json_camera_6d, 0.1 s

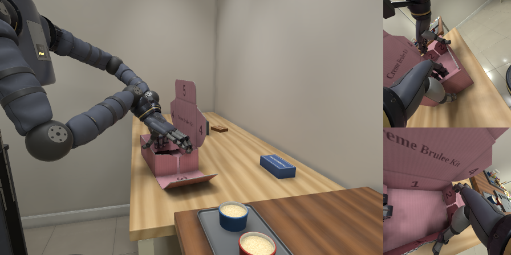R -85 85 842, 3 97 25, 97 3 -24, 96, tips 15 -36 106, 21 130 107, 4 130 109, -13 131 104, -30 124 84. L -148 71 1007, 7 99 8, -34 -5 94, 54, tips 15 -11 125, 21 -78 125, 4 -81 126, -13 -76 121, -28 -78 109. Base. Camera 357, 0 -97 -25
{"right": {"position": [-0.085, 0.085, 0.842], "rotation": [0.241, -0.247, 0.939, 0.970, 0.030, -0.241], "gripper": 0.096, "thumb": [0.015, -0.036, 0.106], "index": [0.021, 0.130, 0.107], "middle": [0.004, 0.130, 0.109], "ring": [-0.013, 0.131, 0.104], "little": [-0.030, 0.124, 0.084]}, "left": {"position": [-0.148, 0.071, 1.007], "rotation": [-0.940, 0.089, -0.330, -0.335, -0.051, 0.941], "gripper": 0.054, "thumb": [0.015, -0.011, 0.125], "index": [0.021, -0.078, 0.125], "middle": [0.004, -0.081, 0.126], "ring": [-0.013, -0.076, 0.121], "little": [-0.028, -0.078, 0.109]}, "base": [0.000, 0.000, 0.000]}

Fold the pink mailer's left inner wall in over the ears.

{"right": {"position": [-0.086, 0.092, 0.843], "rotation": [0.244, -0.237, 0.940, 0.970, 0.057, -0.237], "gripper": 0.096, "thumb": [0.016, -0.034, 0.107], "index": [0.021, 0.121, 0.112], "middle": [0.004, 0.130, 0.108], "ring": [-0.013, 0.131, 0.104], "little": [-0.030, 0.124, 0.083]}, "left": {"position": [-0.149, 0.076, 1.011], "rotation": [-0.951, 0.079, -0.298, -0.307, -0.144, 0.941], "gripper": 0.048, "thumb": [0.015, -0.014, 0.124], "index": [0.021, -0.074, 0.125], "middle": [0.004, -0.078, 0.125], "ring": [-0.013, -0.074, 0.121], "little": [-0.028, -0.075, 0.109]}, "base": [0.000, 0.000, 0.000]}
